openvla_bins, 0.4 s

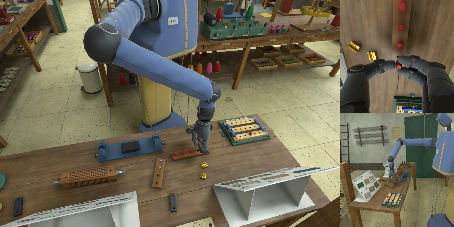R 154 173 1009, -2 73 68, -25 -66 71, 3, tips 0 -14 158, 15 11 160, -15 11 160. Base. Camera 880, 2 -73 -68

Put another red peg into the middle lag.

130 124 126 128 128 128 0 128 128 128 128 128 128 128 128 128 128 128 128
